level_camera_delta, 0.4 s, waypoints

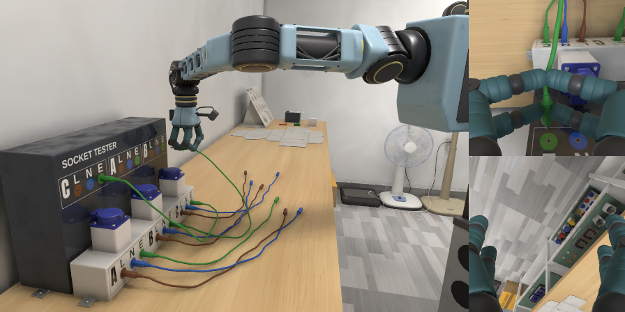R 699 57 1147, 0 100 0, -96 0 -27, 112, tips 19 -66 131, 19 66 131, -19 66 131, -19 -66 131. L -131 240 927, -1 100 0, -28 -1 -96, 0, tips 19 5 109, 19 -7 109, -19 -10 108, -19 10 107. Base. Camera 416, 0 26 97, 100 0 0

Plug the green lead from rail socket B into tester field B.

R500500500500500500500 L481499504501500499500t500492494i500514489m500513491r500489491 B500500500
